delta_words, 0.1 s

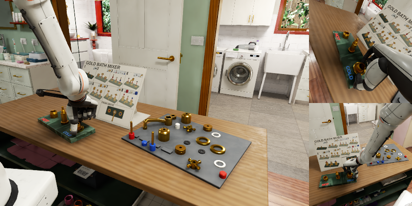R -330 436 787, -11 99 1, -10 -2 100, 29, tips 23 32 156, 23 100 157, 9 64 89, -15 61 79, -32 59 72. Base. Camera 464, 1 36 93, 100 -2 0

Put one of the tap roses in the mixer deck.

R up 1 tipaway 0 close 1t499499502i499501502m500500500r500500500l501500500 B500500500
